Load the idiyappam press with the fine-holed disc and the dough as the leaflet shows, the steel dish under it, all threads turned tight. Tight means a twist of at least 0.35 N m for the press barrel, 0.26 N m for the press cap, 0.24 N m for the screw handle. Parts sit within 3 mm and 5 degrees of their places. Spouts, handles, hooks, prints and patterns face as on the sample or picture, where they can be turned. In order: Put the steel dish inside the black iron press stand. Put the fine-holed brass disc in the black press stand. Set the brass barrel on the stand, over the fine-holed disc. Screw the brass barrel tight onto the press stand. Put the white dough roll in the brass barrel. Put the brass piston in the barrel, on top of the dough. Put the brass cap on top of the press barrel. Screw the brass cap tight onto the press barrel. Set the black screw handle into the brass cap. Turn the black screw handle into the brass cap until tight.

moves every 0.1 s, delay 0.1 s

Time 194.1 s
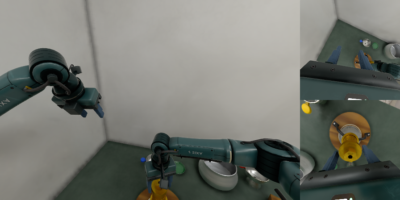C519 R510626331500600501410501457074e580561305 L447550343502582558600500497053e388545285

hold
hold
R500500500500500500460
R500500500500500500460
R500500500500500500460
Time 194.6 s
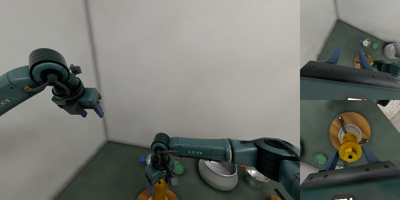C519 R510626331500600501419501442066e580561305 L447550343502582558600500497053e388545285

R501500501500501500490
R500500501500504499490
R500500501500522499490e498497501
R501500501500541500500
R501499500500551499500
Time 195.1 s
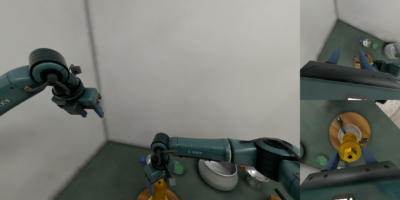C519 R510626331500600501408500461065e579561305 L447550343502582558600500497053e388545285

R500499500500555499500
R500499500500556499500
R500499500500555499500
R500499501500555499500
R500499501500555499500
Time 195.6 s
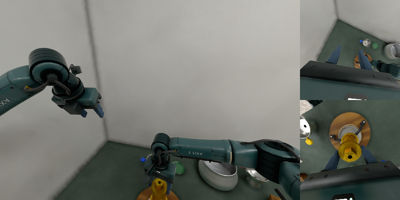C520 R510626331500600501419499559065e580563304 L447550343502582558600500497053e388545285

R500499501499555499500
R500499501499555499500
R500499501499556499500
R500499501499556500500
R500499501499555500500
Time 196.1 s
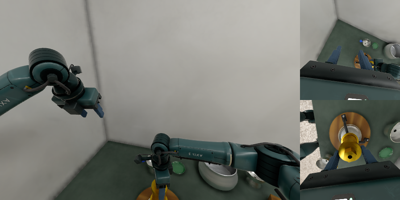C519 R510626331500600502510498599065e580566304 L447550343502582558600500497053e388545285

R500499501499555500500
R500499501499555500500
R500499501500556500500
R500498501500556500500
R500498502500555500500
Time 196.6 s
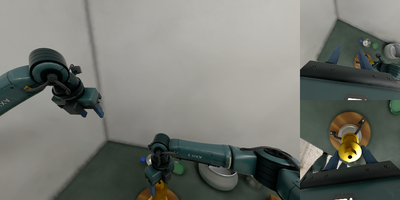C519 R510626331501600501591499541065e580569303 L447550343502582558600500497053e388545285

R500498502500555500500
R500498502500556500500
R500498502500555500500
R500498502500555500500
R500498502500554500500
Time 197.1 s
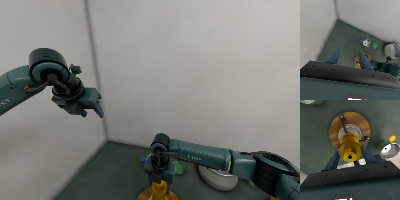C519 R510626331500600501582500443065e579573302 L447550343502582558600500497053e388545285

R500498502500549500500
R501498501500530500500
R501498501500511500500
hold
hold
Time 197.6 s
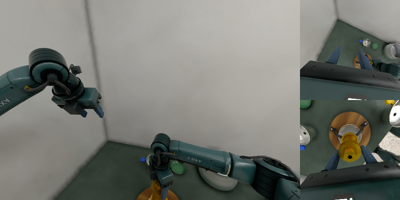C520 R510626331500600501537501407065e579575302 L447550343502582558600500497053e389545285

R501498501500499499510
R501498501500499499509
hold
R499500500
R499500500500496501500
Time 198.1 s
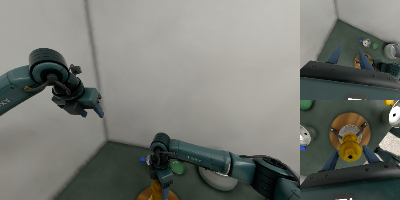C519 R510626331501600501537501407075e579574302 L447550343502582558600500497053e388545285

R500500500500479501500
R500500500500459500500
R500500500500448500500
R500500500500446500500
R501500500500445500500
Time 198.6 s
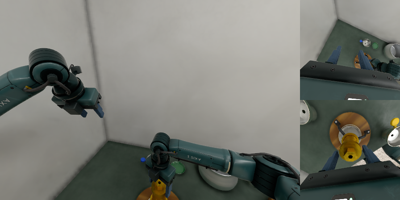C519 R510626331500600501585500447074e579572303 L447550343502582558600500497053e388545285

R501500500500445500500
R500500500500445500500
R499500500500445500500
R499500500500445501500
R500500500500445501500
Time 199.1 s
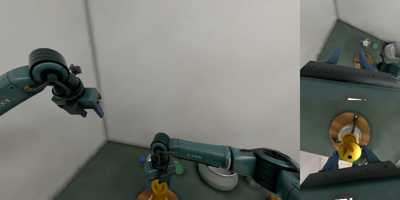C519 R510626331501600501589499546074e579568303 L447550343502582558600500497053e388545285

R501500500500444500500
R500500500500444500500
R500500500500445500500
R500500500500445500500
R500500500500445500500
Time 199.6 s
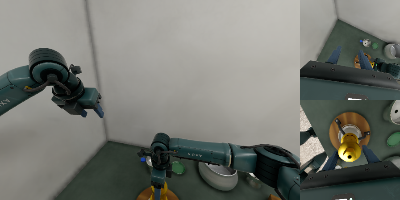C519 R510626331500600501505498600074e580565304 L447550343502582558600500497053e388545285

R500500500500445500500
R500500500499445500500
R500500500499445500500
R500500500500445500500
R500499500500445500500
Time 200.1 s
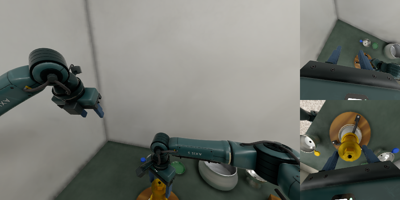C519 R510626331501600501416500555074e579563305 L447550343502582558600500497053e388545285

R500500500500445500500
R500500500500445500500
R500500500500446500500
R500500500500451500500
R500500500499470500500
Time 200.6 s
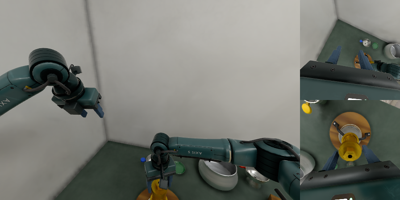C519 R510626331501600502410501457074e579561305 L447550343502582558600500497053e388545285

R500500500499489500500
hold
R500500500500501500460
R500500500500501500460
R500500500500500500460
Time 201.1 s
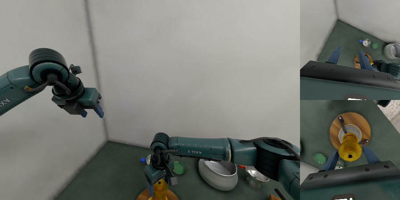C519 R510626331500600501419501442067e579561305 L447550343502582558600500497053e388545285

R501500500500500500490
R501500500500504500490
R501500500500522500490
R501500500500541500500
R501500500500551500500e500500500
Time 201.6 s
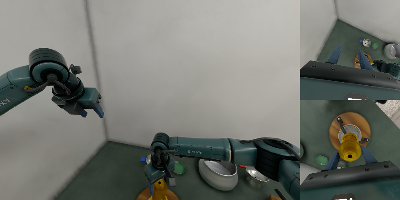C520 R510626331500600501408500461065e580561305 L447550343502582558600500497053e389545285

R500500500500554499500
R500500500500555499500
R500500500500555499500
R500500500500555499500
R500500500500555499500
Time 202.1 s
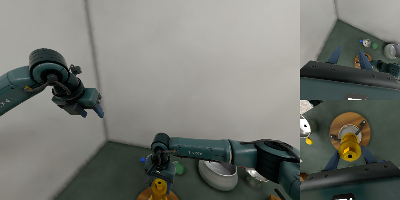C519 R510626331500600501419499558065e580563304 L447550343502582558600500497053e388545285

R500500500500555499500
R500499500500555499500
R499499501500555499500
R499499501499556499500
R499499501500556500500
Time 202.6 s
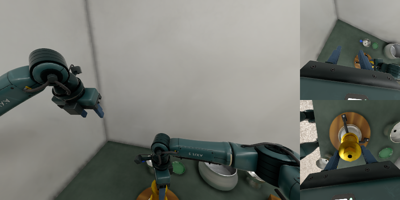C519 R510626331500600502509498600065e580565304 L447550343502582558600500497053e388545285

R499499501500555500500
R499499501500555500500
R499499502500555500500
R499499502500555500500
R500499502500556500500
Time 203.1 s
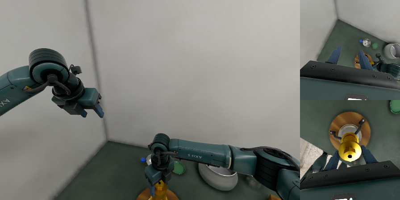C519 R510626331501600501591499542065e579569303 L447550343502582558600500497053e388545285

R500499502500556500500
R500499502500555500500
R500499502500555500500
R500499502500555500500
R500498502500554500500
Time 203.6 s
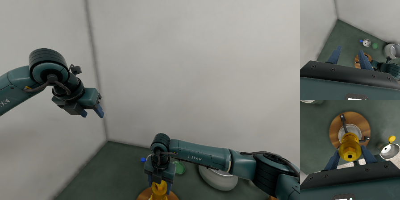C519 R510626331500600501582500443065e579573302 L447550343502582558600500497053e388545285

R501498502500549499500
R501498502500531499500
R501498502500512500500
hold
hold
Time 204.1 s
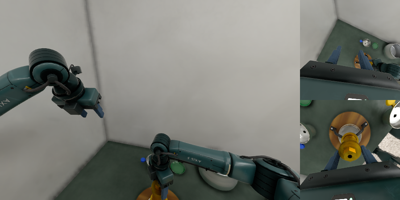C519 R510626331500600501540501408065e579575302 L447550343502582558600500497053e388545285

R501498502500505499500
R501498502500507499500
R501498501500507500500
hold
hold
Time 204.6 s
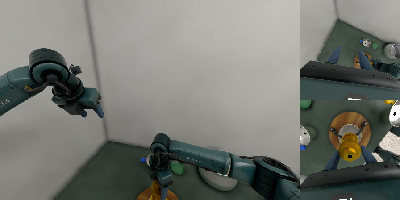C520 R510626331500600501537501407065e579575301 L447550343502582558600500497053e388545285

R501498502500504500512
hold
hold
hold
hold
hold
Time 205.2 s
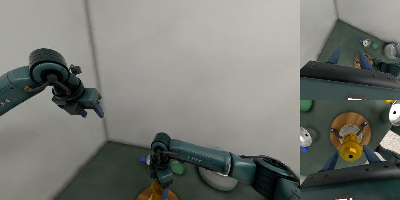C520 R510626331500600501534501406077e579575302 L447550343502582558600500497053e388545285

R500490499
R501478499500499500521
R507467501500496499500
R516463501500491499500
R532475502500483499500
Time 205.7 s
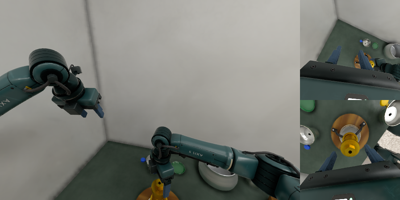C519 R513615331501600501538501407096e582569303 L447550343502582558600500497053e389545285

R547491502499476499500
R553500502498472499500
R553503503499472498500
R552507503499472498500
R551510502498472499500
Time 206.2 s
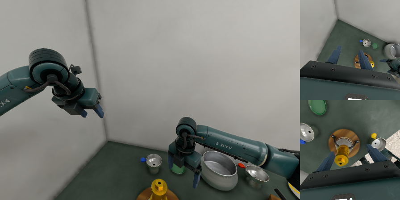C519 R538611333503600501575498434098e602565293 L447550343502582558600500497053e388545285

R551512502498472499500
R551513502499473499500
R551513502499473498500
R551514503498473498500
R551515503498473499500
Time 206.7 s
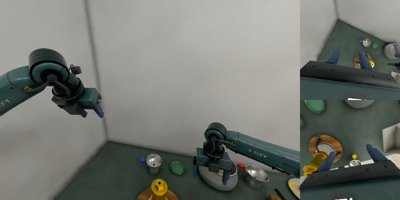C519 R566618334506600500598494480098e617564280 L447550343502582558600500497053e388545285

R551515503498473499500e517494479
R550514502498472499500
R550513502498472499500
R550514502498473499500
R551514503497473499500
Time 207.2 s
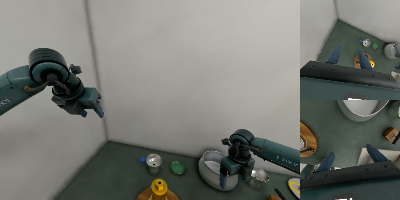C519 R594626335509600499595492531098e624562269 L447550343502582558600500497053e388545285

R551514503497473499500
R550514503497473499500
R550514502497472499500
R550515502497472499500
R550515503497473499500
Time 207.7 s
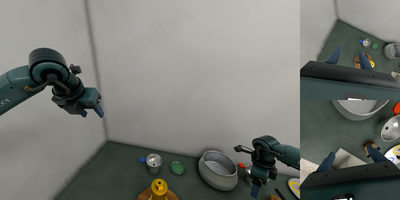C519 R623634336512599498567494574098e626563265 L447550343502582558600500497053e388545285

R550514503497473499500
R548513503497474499500
R545512502497476499500
R534510502498481499500
R522507502498487500500
